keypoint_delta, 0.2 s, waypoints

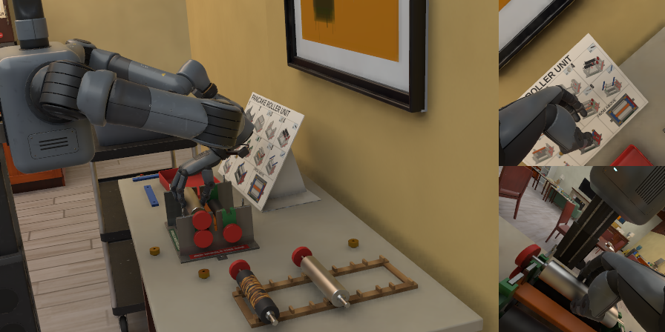R -190 564 1498, -19 98 -6, -94 -20 -28, 33, tips 17 21 123, 26 70 125, 6 71 124, -15 70 121. L -87 481 1806, 0 100 0, -98 0 -19, 30, tips 17 -24 123, 26 -70 125, 6 -70 125, -15 -70 121. Base. Camera 666, -2 31 95, 100 8 0

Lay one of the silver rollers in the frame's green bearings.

R500498499504501503496499501t500499500i500502500m500501500r500501500 L500500500505500501496500500t500500500i500500500m500501500r500500500 B500500500
